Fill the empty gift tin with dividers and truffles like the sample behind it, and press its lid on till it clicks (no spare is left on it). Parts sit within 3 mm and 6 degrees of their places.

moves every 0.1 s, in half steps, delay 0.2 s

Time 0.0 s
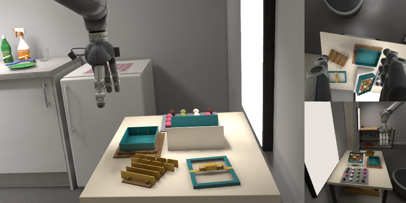C516 R453569521500600500502500600152t500408676i530590678m500590678r470590678e372455488

hold
B504500505
B513500517
B526501532
R502502504 B538502547
B547502557
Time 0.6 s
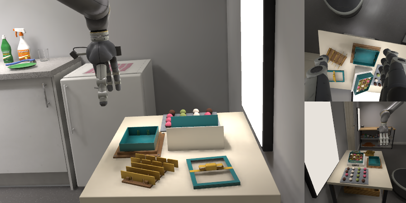C516 R455569526500600500498500600152t500408676i530590678m500590678r470590678e374455489

B552503564
B554503568
B553503566
R499500502 B550503561
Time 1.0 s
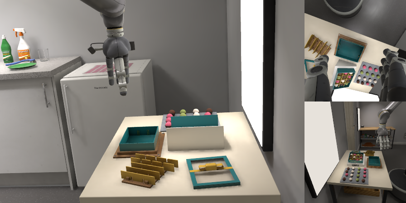C516 R464569551500600500483500598152t500408676i530590678m500590678r470590678e390454503

B542502552
B531502538
R498498495 B519501524
B508501509
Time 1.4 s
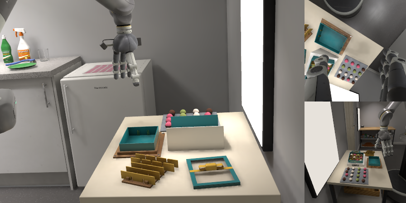C516 R469570584500600500463500593152t500408676i530590678m500590678r470590678e406455521

R503498495
R502498496
hold
hold
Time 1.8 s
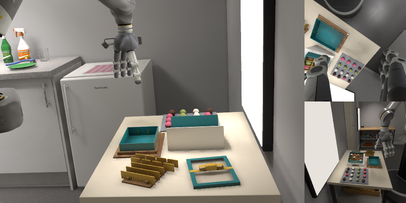C516 R470569588500600500460500592152t500408676i530590678m500590678r470590678e409455525

hold
B500500500
Ri500503499r500503499
Ri500512494r500512494
Ri500520490r500520490
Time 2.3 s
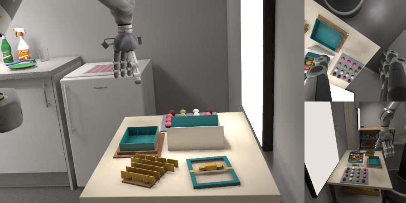C516 R469569588500600500460500592152t500408676i530590678m500590678r470590678e409455525

Ri500528483r500528483
Ri500522485r500522485
hold
Ri500506495r500506495
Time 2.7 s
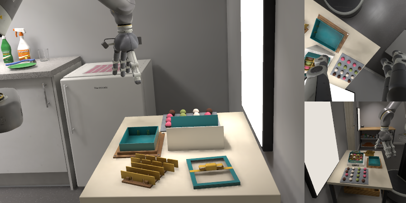C516 R470569588500600500460500592152t500407676i530615665m500590678r470615665e409455525

hold
Rt500501500m500499500
R502500490500508500500t500509500m500491500
R506500477500518500500t500512500i500502498m500488500r500502498
R509502462500532500500t500511500m500489500
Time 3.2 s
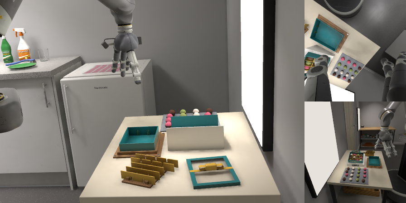C516 R470569588500600500460500592152t500408676i530623659m500590678r470623659e409455525

R510502450502544501500t500509499m500490499
R512502446502550501500t500507499m500489499
R512502446500554500500t500507500m500489500
R513502449500556500500t500506500m500488500
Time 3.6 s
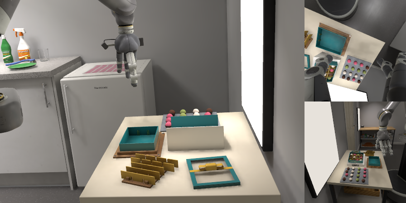C516 R471570582500600500478500598134t500419676i530622659m500577679r470622659e407453522

R512502450500556500500t500507500m500487500
R511502452500554500500t500508500m500488500
R512502455501554498500t500508500m500488500
R511502457501556498500t500509499m500488500
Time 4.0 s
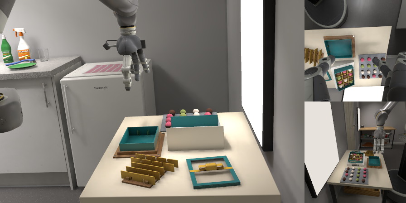C516 R474570570500600501521499598112t500427676i530622660m500563678r470622660e405450519

R509500456500556500500t500509500m500488500
R509502458500554500500t500510500m500488500
R510502460501554498500t500510500m500488500
R510502460501554498500t500510500m500488500
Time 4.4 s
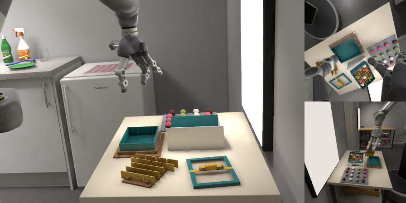C516 R477570559501600501565498576086t500437676i530622660m500546678r470622660e403449517

R510502460500556500500t500509500m500488500
R510502460500556500500t500511500m500488500
R509502462501554498500t500512500m500488500
R509500462501554498500t500512500m500488500
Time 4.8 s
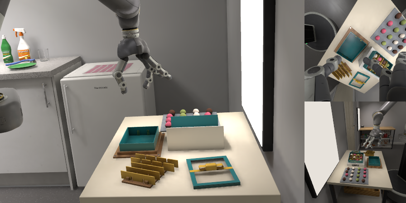C516 R479571550503600501591497542061t500448676i530622660m500532678r470622660e402448516

R509500462500556500500t500512500m500489500
R509502462498556499500t500512500m500495500
R509504462498554499500t500513500m500496500
R509502462501554498500t500513500
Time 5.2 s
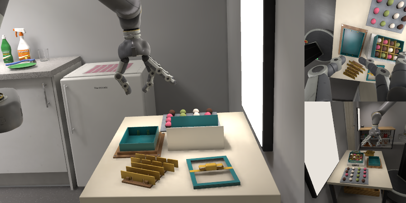C516 R481571542504600501600496505037t500459676i530622660m500520678r470622660e401447515

R510502460499556497500t500513500
R510502460498556499500t500503499m500498499
R509502462500554500500t500508497i500501499m500487495r500501499
R511502461498554499500t500505500i500503497m500501500r500503497
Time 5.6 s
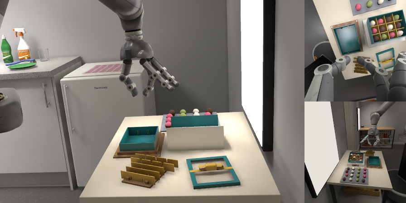C516 R483572534504600499593496463018t500473676i530622660m500515678r470622660e400447516

R510500459498554499500t500504500i500503497m500503501r500503497
R510502459498556499500t500502501
R510504459498556499500t500503499i500502498m500494498r500502498
R510504459498554499500t500509496i500499501m500483493r500499501
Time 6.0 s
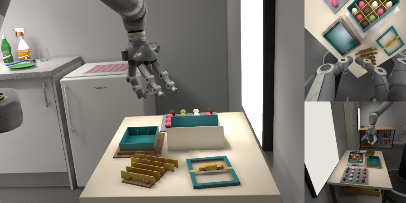C516 R486572524503600496564495424007t500481675i530621660m500512677r470621660e402448517

R511504457498554499500t500502499i500503497m500497499r500503497
R512508455500556500500t500499502i500505496m500508503r500505496
R512512455500554500500t500498502
R510522459498554499500m500506502e523520522
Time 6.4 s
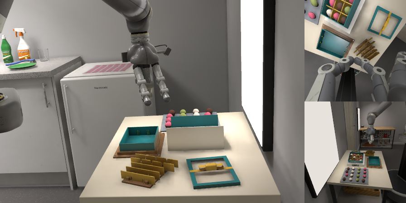C516 R488573514502600494526494404000t500485674i530620661m500505675r470620661e404450518

R508532464498556499500
R506542477498552499500
R506550483497548501500
R502544492497538501500
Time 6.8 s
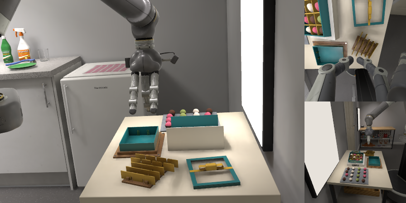C516 R490578505499600494482494402008t500483676i530625657m500514678r470625657e410454522

R501532498500524500500
R498518499501512498500
hold
hold
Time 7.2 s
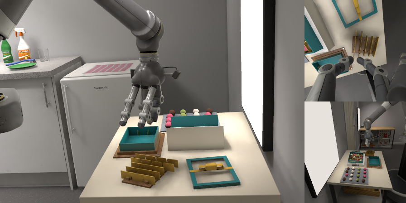C516 R491587503496600493454492411008t500483676i530625657m500514678r470625657e416460527

hold
hold
R500502500
R500512500e502512501
R500526500e500528500
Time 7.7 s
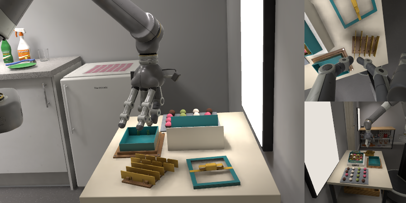C516 R491588503497600494453493412008t500483676i530625657m500514678r470625657e416460527

R500540500e500540500
R500548500e504546502
R500550500e504544500
R500546500e503542499
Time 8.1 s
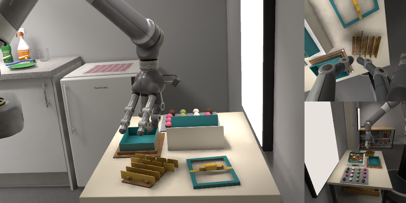C516 R491594503497600494453493412008t500483676i530625657m500514678r470625657e417466527

R500536500e498540499
R500524500e492534498
hold
hold
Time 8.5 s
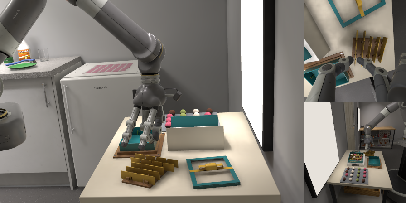C516 R491604503497600494453493412008t500483676i530625657m500514678r470625657e417475527

hold
hold
hold
R500512496
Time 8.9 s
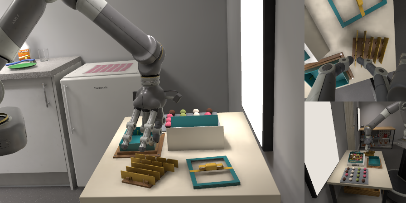C516 R491605503497600494453493412008t500483676i530625657m500514678r470625657e416477527

R502526492
R502538490
R503546488500502500500
R502544492
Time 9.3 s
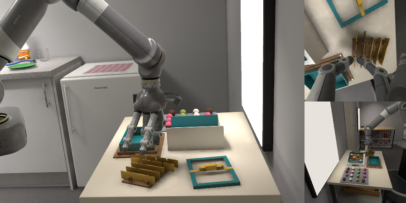C516 R491607502497600494453493412008t500483676i530625657m500514678r470625657e418479527

R501538494
R499526497
R498516499
R500506500
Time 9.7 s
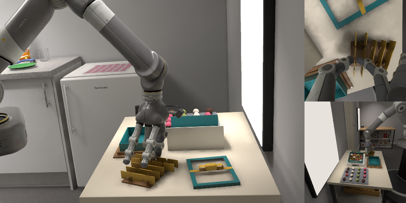C516 R492618500496600494452493412008t500483676i530625657m500514678r470625657e423483528

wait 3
Rm500502501
hold
Rt500504500m500497501
Rt500505500m500496500
Rt500505500m500495500
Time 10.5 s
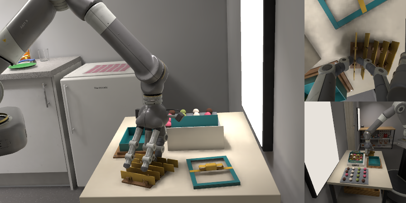C516 R491620500496600494452493412007t500483676i530625657m500514678r470625657e424484528

Rt500505500m500495500
Rt500501499m500497499
Rt500503498i500497503m500493496r500497503
R500500500t500505497i500493506m500491495r500493506
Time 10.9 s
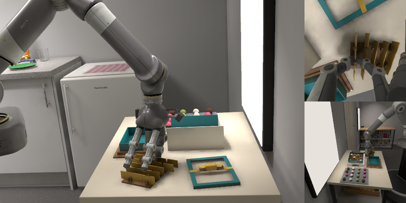C516 R491620500496600494452493412000t500487676i530625657m500510679r470625657e424484528

R500494500i500493506r500493506
R500484500t500506498i500492506m500492497r500492506
R500470500500502500500i500492506r500492506
R499460502500504500500i500492506r500492506
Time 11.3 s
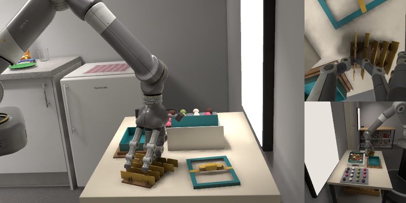C516 R491619500496600494452493412000t500488675i530619662m500509678r470619662e424484528

R497454512500514500500t500505498i500492505r500492505
R495452524499528502500i500492505r500492505
R491462542499540502500i500492505r500492505
R490474555500546500500i500492505r500492505
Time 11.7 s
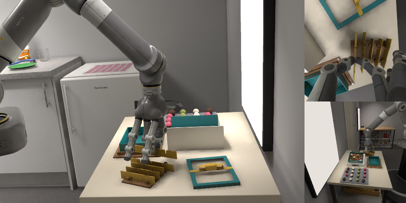C516 R491611501497600494448493415000t500488675i530610668m500509678r470610668e420480528

R487486562500550500500
R486494564500552500500
R488500565500552500500
R488500563500552500500
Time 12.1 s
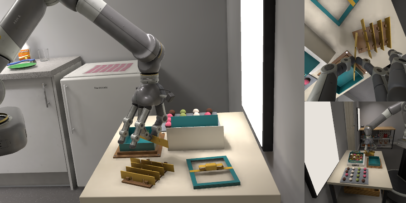C516 R489604512494600495422493438000t500488675i530601674m500509678r470601674e413480535

R486500564499552502500
R484502568499552502500
R485502570500550500500
R485504566500544500500
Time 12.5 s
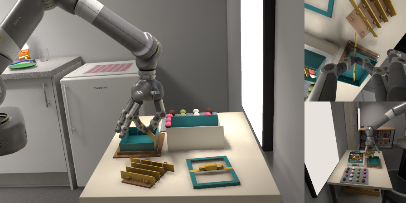C516 R486604527493600498404492475000t500488675i530600675m500509678r470600675e408483545

R489512552500530500500
R493518534502518501500
R497518516503508499500
R498514504
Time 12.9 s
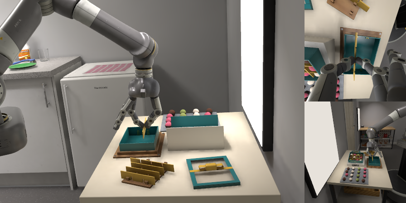C516 R482606541492600499401492507000t500488675i530600675m500509678r470600675e403487554

R499508502500500500500
hold
hold
hold
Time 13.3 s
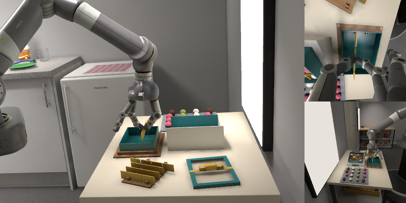C516 R482609543493600501401493511000t500488675i530600675m500509678r470600675e403489556

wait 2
R501500498501500503500
R502500496501500507500
R503504499502500505500
R500510500
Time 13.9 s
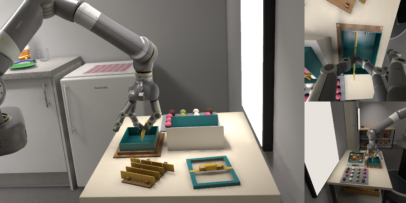C516 R482609543492600501401492511000t500488675i530600675m500509678r470600675e404489555

R500512500
R500512500
R500510500
R498510499
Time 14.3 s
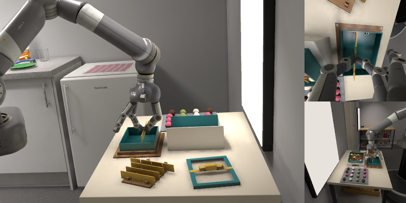C516 R482610543489599502401489511000t500488675i530600675m500509678r470600675e406491555

R500510500
R501512498
R501512498
R500510500
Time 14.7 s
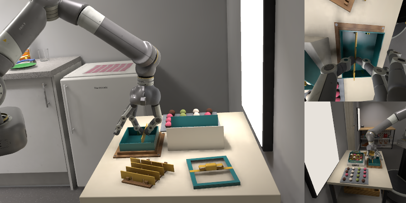C516 R482613543489599502401489511000t500488675i530600675m500509678r470600675e407492556

hold
hold
hold
hold
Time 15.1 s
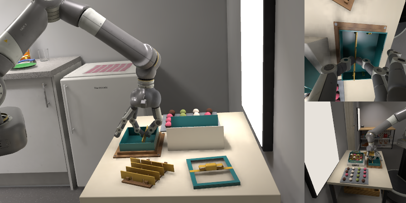C516 R482615543489599502401489511000t500488675i530600675m500509678r470600675e408493556

hold
R500502500
R500508500
R500512500
R500508500
hold
R500500500
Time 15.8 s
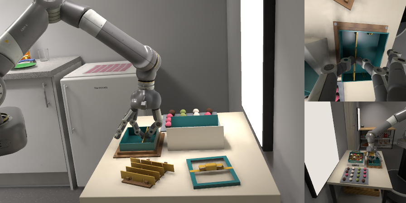C516 R482617543489599501401489511000t500488675i530600675m500509678r470600675e408494557

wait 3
Rt500503499m500495498
Rt500501500m500499500
Rt500499500m500501500
Rt500497500m500503500
Rt500496500m500503500
hold
Rt500498500i500509494m500502500r500509494
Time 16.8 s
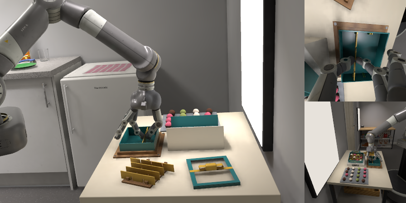C516 R482617543489599502401489511000t500487676i530600675m500511678r470600675e408494557

Ri500514491r500514491
R499494497i500515490m500501500r500515490
R499478497i500516489m500501500r500516489
R502466486500494500500i500512491r500512491
